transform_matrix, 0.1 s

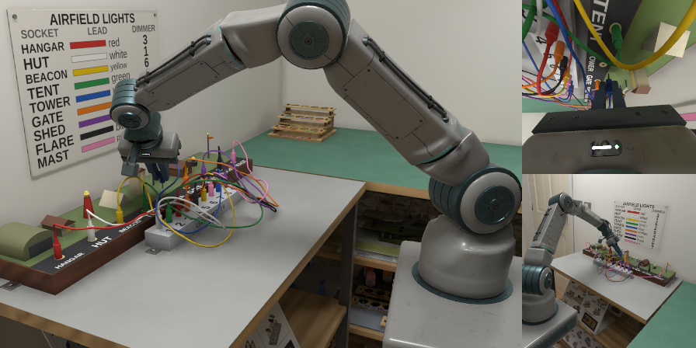R 670 -35 93, 15 -60 -78, 97 24 0, 11. Base. Camera 138 847 426, 31 -90 -31, -94 -33 0
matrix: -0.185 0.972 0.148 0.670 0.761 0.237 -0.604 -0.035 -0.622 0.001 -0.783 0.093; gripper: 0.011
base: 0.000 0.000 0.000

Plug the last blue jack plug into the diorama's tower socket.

matrix: -0.187 0.971 0.149 0.660 0.763 0.239 -0.601 -0.033 -0.619 0.001 -0.786 0.080; gripper: 0.000
